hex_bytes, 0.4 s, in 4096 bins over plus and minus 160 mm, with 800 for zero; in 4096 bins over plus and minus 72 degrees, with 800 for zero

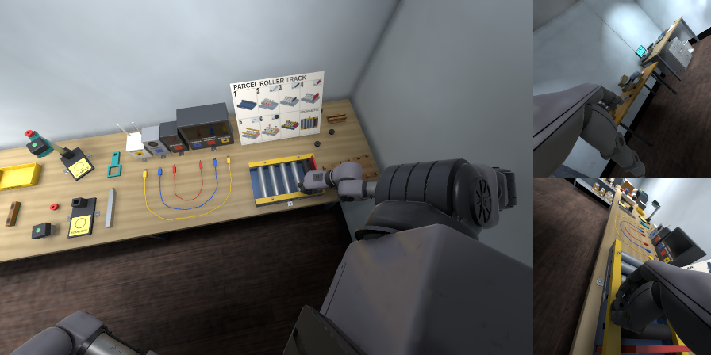R 184 845 277, 0 100 -1, -99 1 17, 22, tips 15 27 124, 22 63 125, 5 65 126, -12 41 57, -27 39 53. L -487 627 -348, 4 89 -45, 36 41 84, 96, tips 15 12 123, 26 -105 124, 5 -106 125, -16 -106 122, -40 -102 103. Base. Head -60 68. Camera 924, 0 93 37, 100 0 0

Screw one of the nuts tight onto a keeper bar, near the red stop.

8068038097FA807BDAEDF8008008008008008008008008008008008007FD80A7EA800800800800800800000800800800800800800800800800800800800800800800800800800800800
